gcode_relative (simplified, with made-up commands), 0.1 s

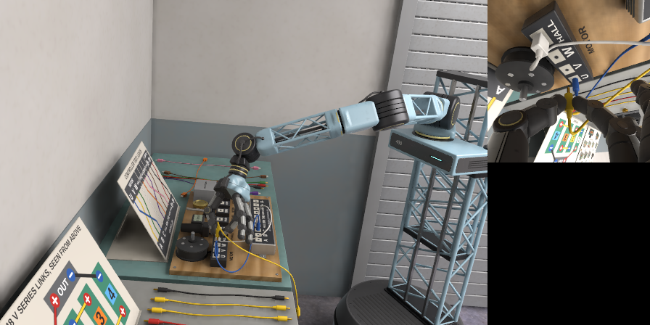R 1027 153 938, 44 40 -80, -60 80 7, 5, tips 0 -15 175, 30 95 176, 0 14 178, -30 95 176. Base. Camera 1529 1371 1612, -40 -86 -32, -92 39 8

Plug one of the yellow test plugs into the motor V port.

G91 G1 X0.3 Y0.4 Z-4.4 A0.0 B0.0 C0.0 S0.0
